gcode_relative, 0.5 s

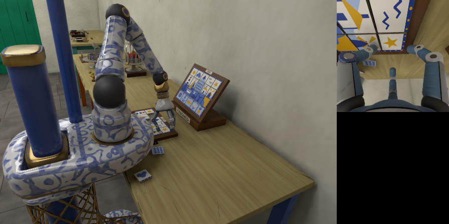R 348 114 48, 2 -40 -92, 86 -46 22, 73, tips 0 -47 147, 38 22 147, -37 21 146. Base. Camera -67 -715 626, 39 79 -47, 90 -43 4

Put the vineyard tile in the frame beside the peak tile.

G91 G1 X0.6 Y-59.7 Z25.4 A0.0 B0.0 C0.0 S72.4
M100 (thumb) 0.0 4.5 0.0
M100 (middle) -1.0 0.8 0.0
